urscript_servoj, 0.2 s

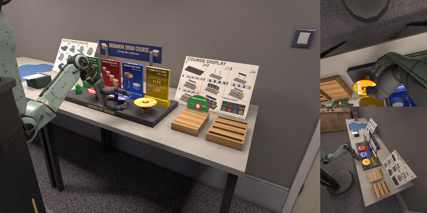R joints 22 -8 130 -26 -91 -126, 399 -294 106, 21 -94 -26, 15 29 -94, 47, tips 19 23 148, 31 89 149, 8 89 149, -13 48 79. Torso joints 619. Base. Camera -493 -425 485, 91 -4 -41, -2 -100 4
servoj([0.3892, -0.1310, 2.2624, -0.4484, -1.5968, -2.1925])
rq_move(151)
set_thumb([0.019, 0.023, 0.148])
set_index([0.031, 0.089, 0.149])
set_middle([0.008, 0.089, 0.149])
set_ring([-0.013, 0.048, 0.079])
set_torso([0.619])
set_base([0.000, 0.000, 0.0000])

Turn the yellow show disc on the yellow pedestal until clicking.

servoj([0.5251, -0.0110, 2.3097, -0.2469, -1.7918, -2.0413])
rq_move(148)
set_index([0.031, 0.090, 0.149])
set_middle([0.008, 0.090, 0.149])
set_base([0.000, 0.000, 0.0007])
